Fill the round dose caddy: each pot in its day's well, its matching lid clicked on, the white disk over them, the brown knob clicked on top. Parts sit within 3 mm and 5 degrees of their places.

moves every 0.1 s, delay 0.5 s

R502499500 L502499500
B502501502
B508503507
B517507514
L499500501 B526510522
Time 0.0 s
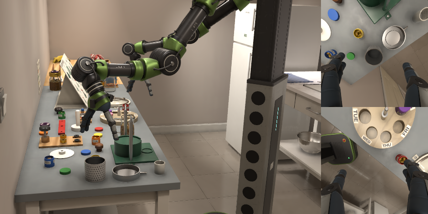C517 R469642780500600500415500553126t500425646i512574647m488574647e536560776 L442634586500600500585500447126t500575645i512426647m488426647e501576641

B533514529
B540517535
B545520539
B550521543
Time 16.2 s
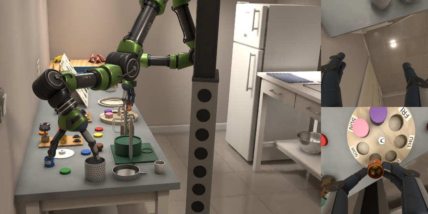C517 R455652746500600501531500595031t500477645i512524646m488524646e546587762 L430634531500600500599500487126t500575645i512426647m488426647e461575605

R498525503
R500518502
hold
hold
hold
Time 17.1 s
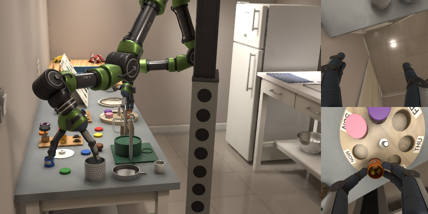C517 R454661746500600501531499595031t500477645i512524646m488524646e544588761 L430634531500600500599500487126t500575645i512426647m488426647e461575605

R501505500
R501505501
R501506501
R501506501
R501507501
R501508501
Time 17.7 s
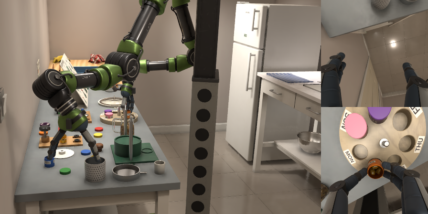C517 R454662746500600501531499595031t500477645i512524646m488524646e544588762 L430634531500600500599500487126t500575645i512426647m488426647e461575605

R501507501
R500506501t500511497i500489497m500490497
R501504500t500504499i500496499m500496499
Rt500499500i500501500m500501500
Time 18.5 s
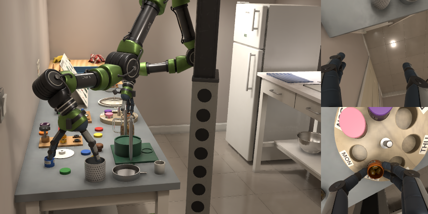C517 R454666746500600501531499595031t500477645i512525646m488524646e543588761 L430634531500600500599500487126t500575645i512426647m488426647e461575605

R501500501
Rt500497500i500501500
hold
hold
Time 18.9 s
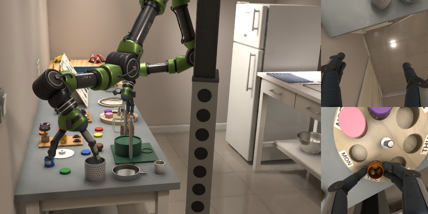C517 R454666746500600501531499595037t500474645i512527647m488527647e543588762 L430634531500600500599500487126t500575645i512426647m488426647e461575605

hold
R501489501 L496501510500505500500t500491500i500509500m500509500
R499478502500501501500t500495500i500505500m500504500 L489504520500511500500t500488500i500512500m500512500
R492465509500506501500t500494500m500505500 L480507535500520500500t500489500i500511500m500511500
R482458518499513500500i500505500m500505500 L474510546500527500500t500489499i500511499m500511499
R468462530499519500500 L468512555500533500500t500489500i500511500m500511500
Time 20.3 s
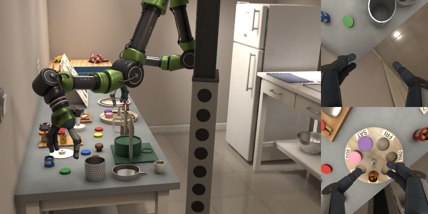C517 R438651761500600500557500582056t500463645i512536647m488536646e532592756 L415640558501600500577500437076t500547646i512454647m488454647e465587627

R524489572501525500500 L465521561501537501500t500487498i500510499m500510499
R529493567501524500500 L467525557501536501500t500499500i500501500m500501500
R529498560501522500500 L471528551501533501500
R523506546501518500500 L479529539500527501500
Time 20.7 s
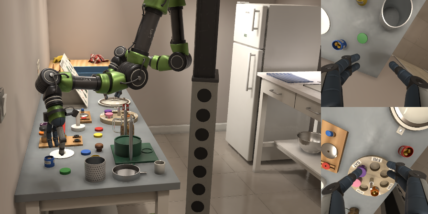C517 R430648780500600499575501566056t500463645i512536647m488536646e523594756 L405644575500600500550500414061t500539645i512461646m488461646e468590636

R516512531501513500500 L486527525500520501500
R509512516 L494519513500512501500
R505508507
hold
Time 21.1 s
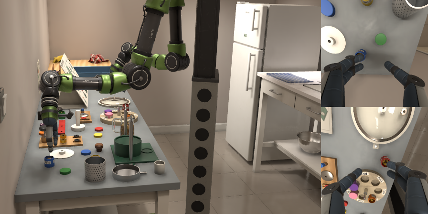C517 R437645802500600499590501544056t500463645i512536647m488536646e518594753 L394651594500600500513500401049t500533645i512467646m488467646e472592643

L501501500
hold
hold
hold
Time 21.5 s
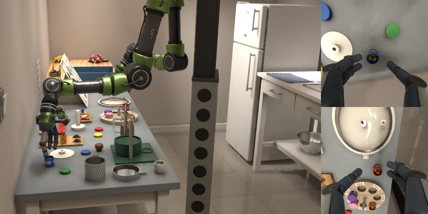C517 R442648812499600500595501531056t500463645i512536647m488536646e516594752 L390659603500600500491500400056t500537645i512464646m488464646e473593646

hold
L501498500
R501500499
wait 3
L501508501t500496500i500504500m500504500
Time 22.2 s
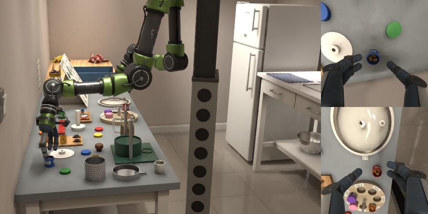C517 R442649812500600500595500531056t500463645i512536647m488536646e516594752 L390660603500600500490500400056t500537645i512464646m488464646e473593646

L500517503i500503500m500503500
L500523503t500497500
L500523502t500495500i500505500m500505500
L500517501t500495500
L500509500500500500500t500495500i500505500m500505500
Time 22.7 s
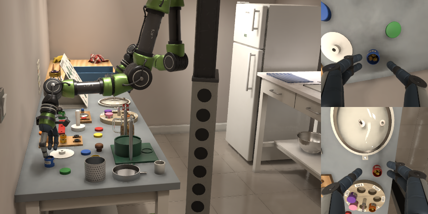C517 R442649811500600500595500531056t500463645i512536647m488536646e517594752 L390659603500600500490500400056t500537645i512464646m488464646e473593646

Lt500495500i500505500m500505500
L501500500t500495500i500505500m500505500
Lt500495500i500505500m500505500
Lt500495500i500505500m500505500
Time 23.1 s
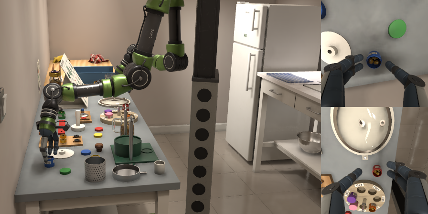C517 R442649811500600500595500531056t500463645i512536647m488536646e517594752 L389665604500600500490500400049t500533645i512467646m488467646e472592646

Lt500501500i500505500m500499500
Lt500495499i500503499m500504499
Lt500489497i500507498m500508498
Lt500485495i500509497m500511497
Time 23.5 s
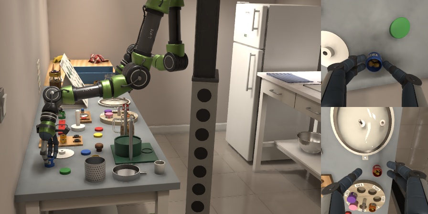C517 R442649811500600500595500531056t500463645i512536647m488536646e517594752 L389668604500600500490500400035t500526645i512474646m488474647e472592646

L501497500t500489496i500508498m500508498
L501487501500502500500t500488496i500510497m500510497
L502474503500504500500
L504459513500509500500
L508450527500514500500m500511497
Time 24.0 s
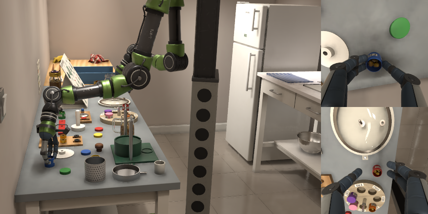C517 R442649811500600500595500531056t500463645i512536647m488536646e517594752 L389668604500600500490500400032t500525646i512476647m488475647e472592646

L512451545501519500500t500487496i500511497
L516457560501522500500t500486496i500512497m500512497
L518469571501523500500t500484495i500513496m500513496
L520478577500523500500
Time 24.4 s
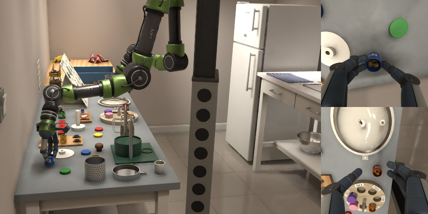C517 R442649811500600500595500531056t500463645i512536647m488536646e517594752 L389663604500600500488500401031t500523645i512476647m488476646e474593647

L520487579500523499500
L521492580500523499500
L521496581501523499500
L521498581501523500500
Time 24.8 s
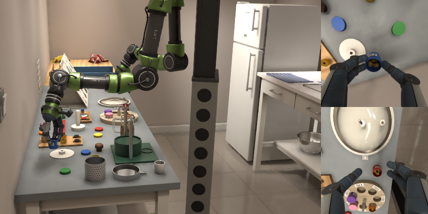C517 R442649811500600500595500531056t500463645i512536647m488536646e517594752 L393649617500600500469500405030t500523645i512476647m488476646e485595651

L521499581501522500500
L520499581501522500500
L521500582501523500500
L521499582502523500500
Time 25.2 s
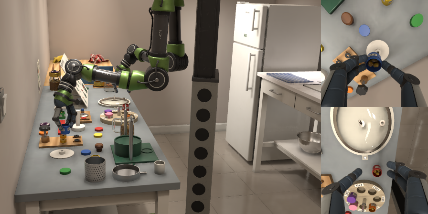C517 R442649812500600500595500531056t500463645i512536647m488536646e516594752 L400645642501600499447500416030t500523645i512476646m488476646e496595652

L521500582502523500500
L520499582501523499500
L520500582501523499500
L520499582501523500500
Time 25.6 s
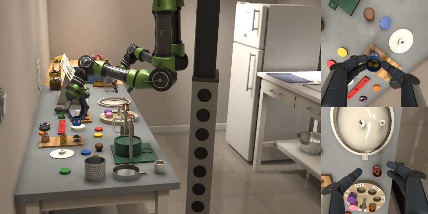C517 R442649811500600500595500531056t500463645i512536647m488536646e516594752 L406644663500600499430499429030t500523645i512476646m488476646e500595651

L521499582501523500500
L521499582501523500500
L521499582501523499500
L521499582501523499500
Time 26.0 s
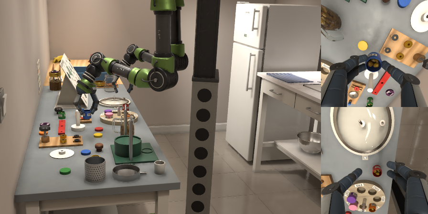C517 R442649812500600500595500531056t500463645i512536647m488536646e516594752 L413644691500600499413500451030t500523645i512476646m488476646e497595650

L520499583501523500500
L521500582501523500500
L521501582501523500500
L521503580501522499500
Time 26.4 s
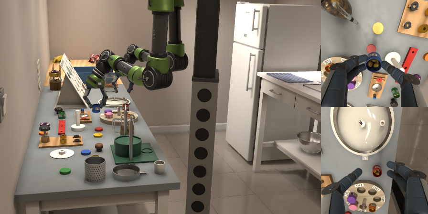C517 R442649812500600500595500531056t500463645i512536647m488536646e516594752 L420644716500600499404500473030t500523645i512476646m488476646e491595656

L520508577501522499500
L518513569501520500500
L514520550501515500500
L509523530501510500500
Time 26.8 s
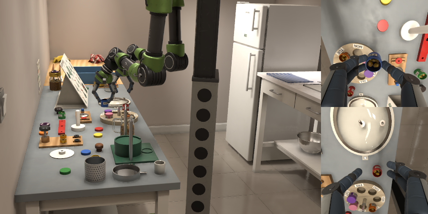C517 R442649812500600500595500531056t500463645i512536647m488536646e516594752 L427644742500600499400500498030t500523645i512476646m488476646e485593669

L505519513
L502511504
hold
hold
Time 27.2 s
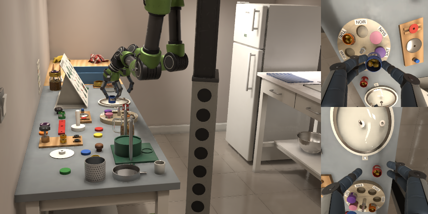C517 R442649812500600500595500531056t500463645i512536647m488536646e516594752 L433647765501600499402501521030t500523645i512476646m488476646e482589683

L501500499501500500500
hold
hold
L500509499
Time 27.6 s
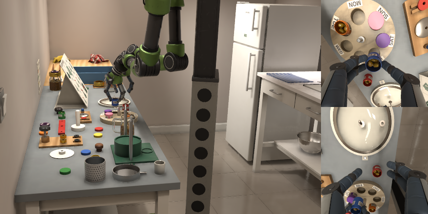C517 R442649812499600500595500531056t500463645i512536647m488536646e517594752 L435652771501600499404501527030t500523645i512476646m488476646e481588685

L500518499
L500525500
L501524500
L501517499
hold
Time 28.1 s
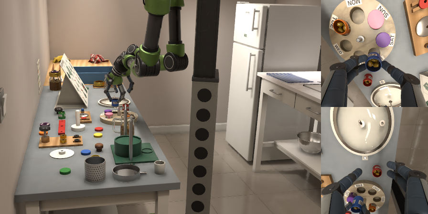C517 R442649812499600500595500531056t500463645i512536647m488536646e516594752 L435652771501600500404501527030t500523645i512476646m488476646e481588685

hold
hold
hold
hold
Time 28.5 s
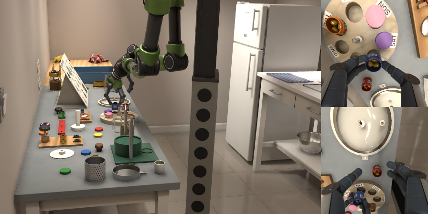C517 R442649812499600500595500531056t500463645i512536647m488536646e516594752 L435660771501600500404501527030t500523645i512476646m488476646e481588687

hold
hold
hold
hold
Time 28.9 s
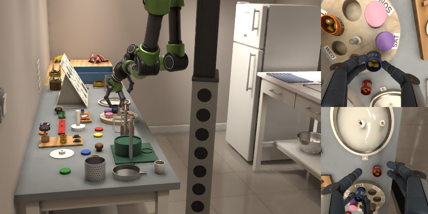C517 R442649812500600500595500531056t500463645i512536647m488536646e517594752 L435661771501600500404501527030t500523645i512476646m488476646e481588687

L501500499
L501502498
L501504498
L501505498
L501505499
L500506499
L500506499
L501507499
L501506499
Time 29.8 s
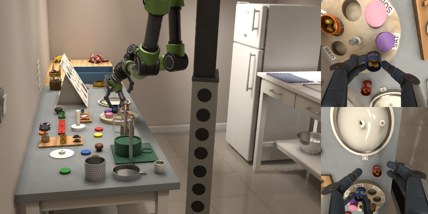C517 R442649812499600500595500531056t500463645i512536647m488536646e516594752 L435662771501600500404501527030t500523645i512476646m488476646e481588687

L501506499
L501505499t500492498i500507498m500507499
Lt500499500i500501500m500501500
Lt500501500i500498500m500498500
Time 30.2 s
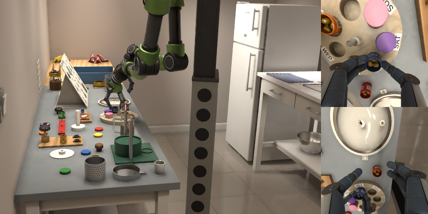C517 R442649812499600500595500531056t500463645i512536647m488536646e516594752 L435664771501600500404501527030t500523645i512476646m488476646e481588687

Lt500503500i500497500m500497500
Lt500504500i500496500m500496500
Lt500506500i500495500m500495500
Lm500497500
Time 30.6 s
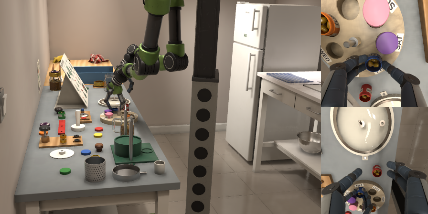C517 R442649812499600500595500531056t500463645i512536647m488536646e516594752 L435666771501600500404501527031t500524645i512476646m488475647e481587688

Li500498500
hold
hold
hold
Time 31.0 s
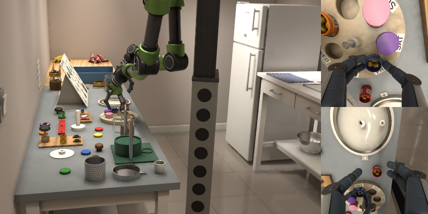C517 R442649812500600500595500531056t500463645i512536647m488536646e516594752 L435666770501600500404501527040t500528645i512472647m488471647e481587688

hold
R491499492500498500500 L501487499
R481499483500496500500 L500474497500497500500t500504500i500496500m500496500
R465499470500493500500 L499458486500489500500t500506500i500494500m500494500
R453500460500491500500 L497450470500480500500m500495500
R443500453500489500500 L495454450500472500500
R439500448500488500500 L492462434500467500500
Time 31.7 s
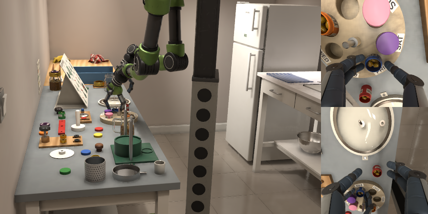C517 R442649812499600500595500531056t500463645i512536647m488536646e516594752 L435666771501600500404501527045t500531645i512470647m488470647e481587688

R436500446500488501500 L491475422499465500500
R435500445500487501500 L490483416499465500500
R435500445499487501500 L491491414499464500500
R435500445499487501500 L491495413499464500500
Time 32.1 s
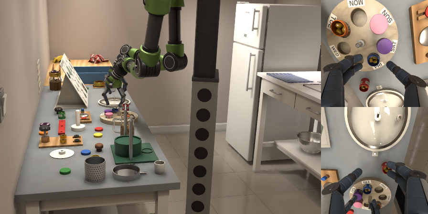C517 R429649802500600500592500539056t500463645i512536647m488536646e515595757 L434652764501600501401501511055t500537645i512464647m488465647e482590681

R435500446499487501500 L492498413499464500500
R435501446500487501500 L493499413499464500500
R435503446500487500500 L495500413499464500500
R436505446500487500500 L496500413499464500500
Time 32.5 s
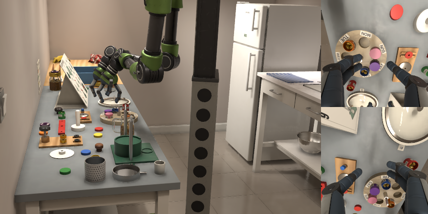C517 R408650786500600501586499551056t500463645i512536647m488536646e504595764 L430646740501600501403501474056t500537645i512464647m488464647e486594667

R439510448499488500500 L499500413498465500500
R445515453499489501500 L501500413498465500500
R459520465499491501500 L504500413498465500500
R473522477500493501500 L506500413499464500500
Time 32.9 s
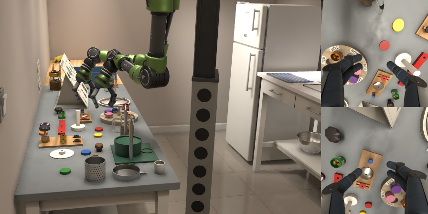C517 R387651770500600501578499563056t500463645i512536647m488536646e486592766 L426645714501600501420501440056t500537645i512464647m488464647e492595655

R487517488 L508500413499464501500
R495510495 L511500414499464500500
L513500415498464500500
L514501415498464500500
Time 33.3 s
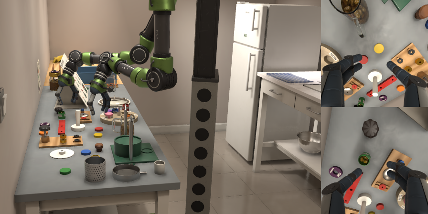C517 R370654757501600500570499571056t500463645i512536647m488536646e470587765 L425645690501600501444501417056t500537645i512464647m488464647e498595648

L515502415498464500500
L515503415498465500500
L516507415499465500500
L516512416499465500500
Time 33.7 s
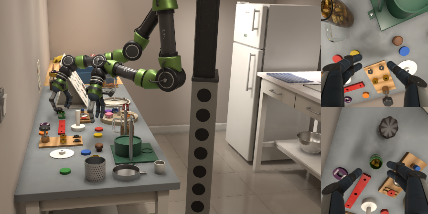C517 R365659753500600500567499574056t500463645i512536647m488536646e461583764 L426645660501600501483501401056t500537645i512464647m488464647e510593646

L516521422499465500500
L514529431498468500500
L511534449498474500500
L507533468498481499500
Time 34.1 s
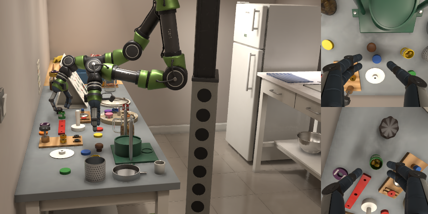C517 R365660753500600500567500574056t500463645i512536647m488536646e461582764 L429646638500600501517501401056t500537645i512464647m488464647e513593651

L504524484499488500500
hold
hold
hold
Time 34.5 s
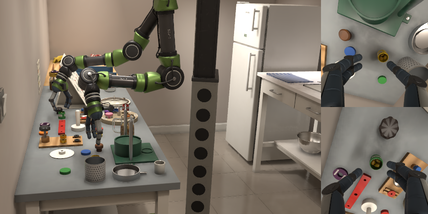C517 R365659753500600500567500574056t500463645i512536647m488536646e461582764 L433653612500600501553501415056t500537645i512464647m488464647e505594657

hold
hold
hold
L501500501
